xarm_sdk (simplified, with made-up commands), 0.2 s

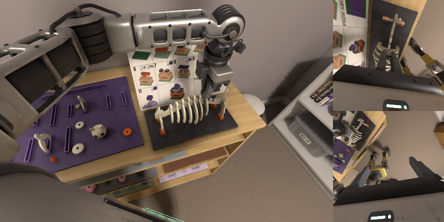R 316 -251 553, 0 0 -100, 0 -100 0, 110. L 474 -6 155, 0 -1 -100, -83 -55 0, 13. Base. Head 17 53. Camera 111 21 506, 58 17 -80, 29 -96 0
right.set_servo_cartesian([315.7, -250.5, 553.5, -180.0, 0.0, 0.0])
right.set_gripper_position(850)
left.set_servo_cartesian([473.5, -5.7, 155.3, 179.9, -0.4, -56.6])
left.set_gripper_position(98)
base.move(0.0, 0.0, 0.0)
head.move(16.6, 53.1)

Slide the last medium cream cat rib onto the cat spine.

right.set_servo_cartesian([316.1, -250.5, 553.3, -180.0, 0.0, 0.0])
left.set_servo_cartesian([473.5, -5.7, 142.3, 179.9, -0.4, -56.6])
left.set_gripper_position(0)
